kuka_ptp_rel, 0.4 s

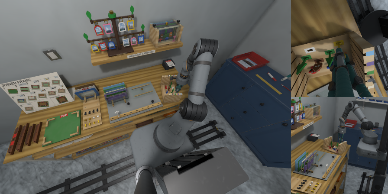R joints 67 -36 46 109 -9 30 39, 422 -330 103, -2 0 -100, -98 -22 2, 11. Torso joints 863. Camera 4 146 863, 51 -18 -84, -34 -94 0

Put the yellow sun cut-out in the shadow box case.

PTP_REL {A1 0.42, A2 -1.26, A3 -1.17, A4 2.93, A5 -0.69, A6 -3.70, A7 3.21}
GRIP(22.2)
